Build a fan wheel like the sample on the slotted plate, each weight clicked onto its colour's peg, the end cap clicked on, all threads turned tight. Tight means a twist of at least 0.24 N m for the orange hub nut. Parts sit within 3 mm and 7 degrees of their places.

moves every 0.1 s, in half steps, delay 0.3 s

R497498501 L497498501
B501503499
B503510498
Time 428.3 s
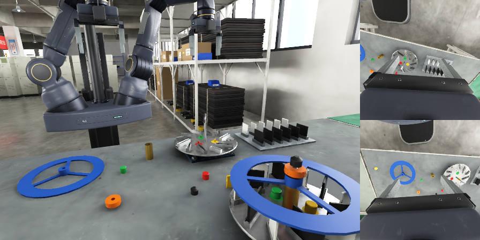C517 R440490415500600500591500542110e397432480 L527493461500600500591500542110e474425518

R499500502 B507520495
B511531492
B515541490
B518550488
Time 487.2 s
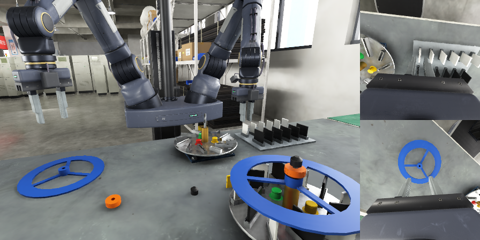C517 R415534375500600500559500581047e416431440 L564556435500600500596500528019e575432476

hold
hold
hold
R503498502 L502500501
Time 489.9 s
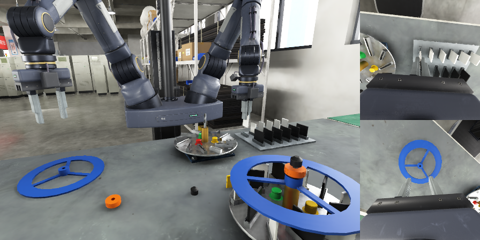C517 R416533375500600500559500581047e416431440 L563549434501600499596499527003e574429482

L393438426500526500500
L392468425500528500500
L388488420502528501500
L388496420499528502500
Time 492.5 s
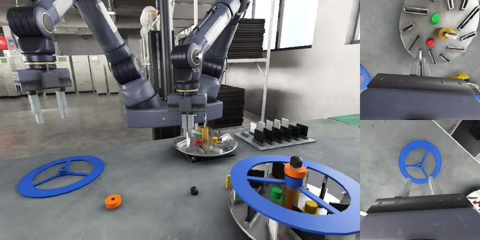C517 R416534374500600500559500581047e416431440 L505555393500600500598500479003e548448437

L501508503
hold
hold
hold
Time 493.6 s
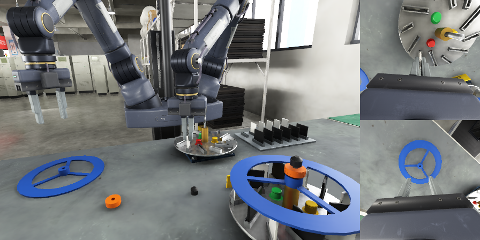C517 R416534375500600500559500581047e416431440 L505558393501600500598499479012e548449436

hold
L501492503
L501480503
L501466503
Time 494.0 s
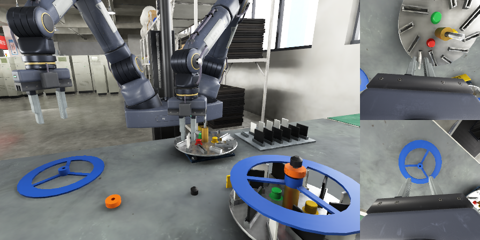C517 R416534375500600500559500581047e416431440 L505558393500600500598500479019e548449436

L501458503
L507462505
L517478507500496500500
L543492515500490500500
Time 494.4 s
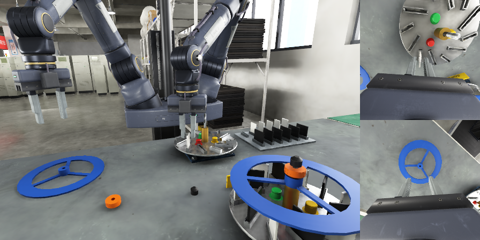C517 R416534375500600500559500581047e416431440 L505554393501600500598499479019e548447438

L575498525500484500500e548484529
L603498535500478500500
L622498541500474500500
L627500544500472500500
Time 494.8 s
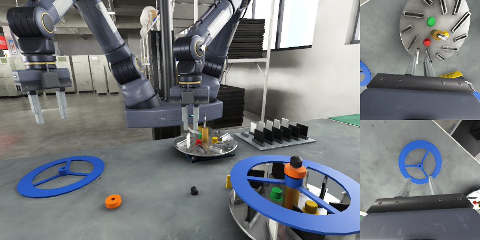C517 R416534374500600500559500581047e416431440 L509549394501600500598499482019e551444441

L632500545500472500500
L627498544500472500500
L627498544500472500500
L624498542500472500500
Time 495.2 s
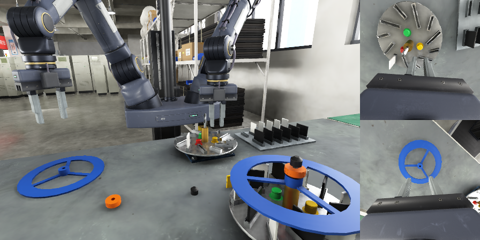C517 R416534375500600500559500581047e416431440 L532549402500600500600500499019e564439452

L609500536500476500500
L581500527500484500500
L548500519501490498500
L520506509
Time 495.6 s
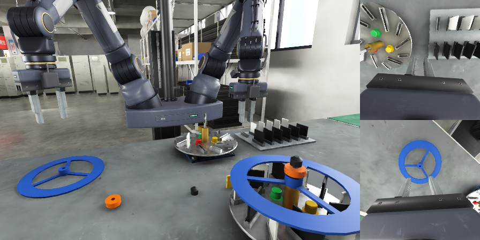C517 R416534375500600500559500581047e416431440 L561549411500600500598500521019e576435467

L505522503
L501534503
L499532502
L499522502
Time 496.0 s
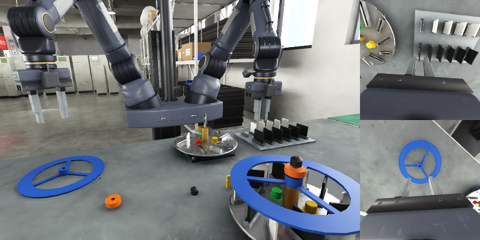C517 R416534375500600500559500581047e416431440 L570550414500600500596500527019e577435469

hold
hold
hold
L500508500
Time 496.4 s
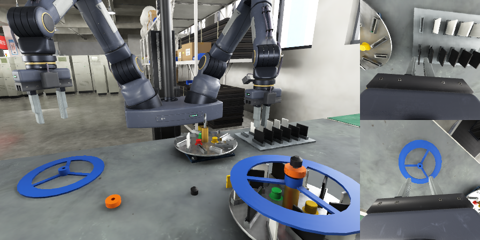C517 R416534375500600500559500581047e416431440 L570556414500600500596500527019e578438465

L498518499
L498528499
L499532502
L499528502
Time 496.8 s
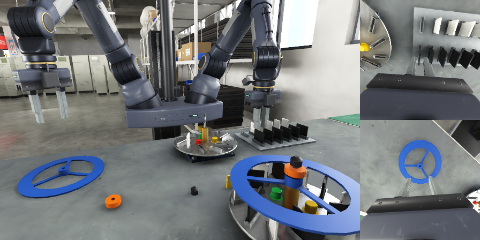C517 R416534375500600500559500581047e416431440 L569558414500600500596500527019e578439463

L499518502500500500481e509512487
hold
L501502503
L501500503
